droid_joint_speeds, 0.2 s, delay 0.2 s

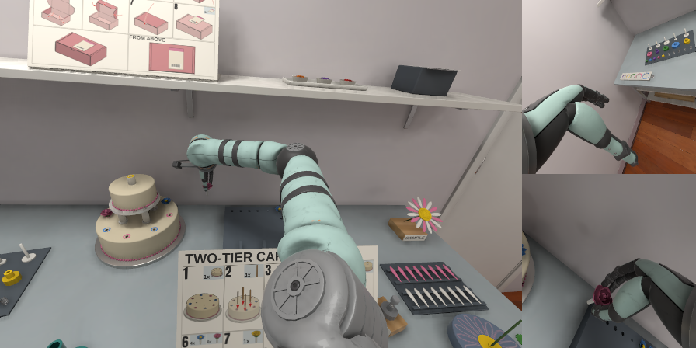R joints 58 89 -63 74 84 -78 98, 500 -637 182, 0 0 -100, 41 -91 1, 30, tips 13 16 104, 20 59 105, 5 59 105. L joints 15 131 17 98 147 -85 47, 408 364 507, 0 0 -100, -100 0 0, 81, tips 13 10 103, 18 -89 104, 3 -90 105. Torso joints 280. Base. Head -66 27. Camera 77 -84 615, 32 -81 -48, -91 -41 8

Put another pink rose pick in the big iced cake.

[0.30, -0.37, -0.12, 0.01, -0.09, -0.16, 0.03, 0.81, 0.000, 0.000, 0.000, 0.000, 0.000, 0.000, 0.000, 0.000, 0.000, 0.00, 0.00, 0.00, 0.01, -0.01, 0.01, 0.00, 0.00, 0.000, 0.000, 0.000, 0.000, 0.000, 0.000, 0.000, 0.000, 0.000, 0.002, 0.000, 0.000, 0.00, 0.00, 0.00]
